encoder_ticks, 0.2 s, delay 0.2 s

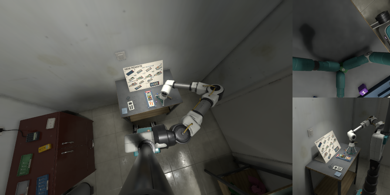R joints 92 59 -121 113 -102 63 122, 392 -238 -10, 0 0 -100, -43 90 0, 8, tips 0 -9 166, 10 4 167, -10 5 167. Torso joints 395. Base. Camera 46 -17 1074, 36 -4 -93, -14 -99 0
3098,2714,675,3336,886,2763,3434,8,0,-9,166,10,4,167,-10,5,167,395,0,0,2048

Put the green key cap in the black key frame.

3131,2734,691,3362,913,2802,3421,4,0,-9,166,7,4,166,-8,4,166,395,0,0,2048
